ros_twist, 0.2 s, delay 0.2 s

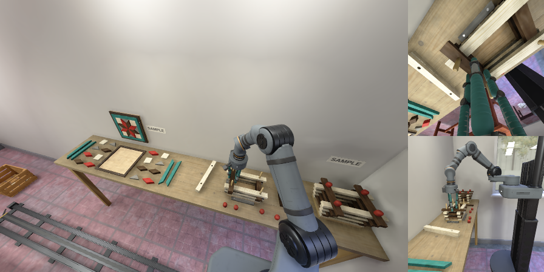R 555 145 115, 0 0 -100, 0 -100 0, 40. Base. Camera 22 192 869, 74 21 -64, 27 -96 0

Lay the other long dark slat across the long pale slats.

twist: {linear: {x: -0.001, y: 0.000, z: 0.002}, angular: {x: 0.00, y: 0.00, z: 0.00}}
gripper: {position: 0.052}
cmd_vel: {linear: {x: 0.000, y: 0.000}, angular: {z: 0.00}}
